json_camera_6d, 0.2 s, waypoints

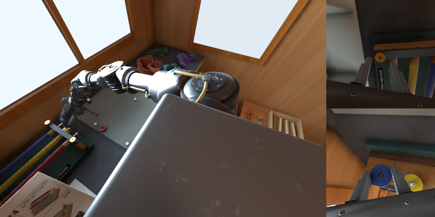R -547 65 715, -58 78 22, 81 59 4, 42. L -598 361 395, 0 61 79, -70 -57 44, 37. Base. Head -64 53. Camera 705, 0 -61 -80
{"right": {"position": [-0.547, 0.065, 0.715], "rotation": [0.095, -0.204, 0.974, 0.809, 0.586, 0.044], "gripper": 0.042}, "left": {"position": [-0.598, 0.361, 0.395], "rotation": [-0.718, 0.552, -0.425, -0.696, -0.568, 0.439], "gripper": 0.037}, "base": [0.000, 0.000, 0.000], "head": [-1.120, 0.919]}

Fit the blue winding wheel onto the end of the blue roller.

{"right": {"position": [-0.548, 0.067, 0.714], "rotation": [0.096, -0.204, 0.974, 0.808, 0.588, 0.043], "gripper": 0.032}, "left": {"position": [-0.598, 0.360, 0.395], "rotation": [-0.719, 0.550, -0.424, -0.695, -0.570, 0.439], "gripper": 0.037}, "base": [0.000, 0.000, 0.000], "head": [-1.120, 0.919]}
